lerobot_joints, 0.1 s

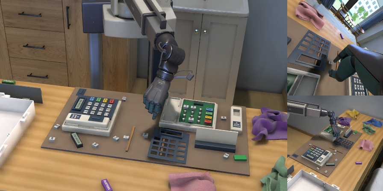R joints -10 84 109 -29 -67 50, 699 42 101, -13 -6 -99, 82 -57 -8, 11, tips 15 26 122, 15 69 123, 7 37 87, -9 32 78, -19 32 70. Torso joints 711. Base. Camera 1986 -190 1025, -83 12 -54, 12 99 3
{"j1.pos": -10.2, "j2.pos": 83.9, "j3.pos": 109.2, "j4.pos": -29.5, "j5.pos": -66.6, "j6.pos": 50.2, "grip.pos": 12, "thumb_x.pos": 15.4, "thumb_y.pos": 26.5, "thumb_z.pos": 122.1, "index_x.pos": 15.3, "index_y.pos": 68.9, "index_z.pos": 123.0, "middle_x.pos": 6.5, "middle_y.pos": 36.6, "middle_z.pos": 86.9, "ring_x.pos": -9.1, "ring_y.pos": 31.7, "ring_z.pos": 78.1, "little_x.pos": -18.6, "little_y.pos": 31.7, "little_z.pos": 70.2, "t1.pos": 711.5, "forward.pos": 0.0, "left.pos": 0.0, "turn_left.pos": 0.0}

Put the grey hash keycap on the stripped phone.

{"j1.pos": -5.3, "j2.pos": 83.8, "j3.pos": 132.1, "j4.pos": -31.5, "j5.pos": -66.0, "j6.pos": 48.5, "grip.pos": 12, "thumb_x.pos": 15.4, "thumb_y.pos": 26.2, "thumb_z.pos": 122.1, "index_x.pos": 15.3, "index_y.pos": 68.8, "index_z.pos": 123.1, "middle_x.pos": 5.7, "middle_y.pos": 36.0, "middle_z.pos": 87.0, "ring_x.pos": -8.7, "ring_y.pos": 31.4, "ring_z.pos": 77.0, "little_x.pos": -18.2, "little_y.pos": 31.9, "little_z.pos": 70.7, "t1.pos": 711.4, "forward.pos": -0.1, "left.pos": -0.2, "turn_left.pos": 0.0}
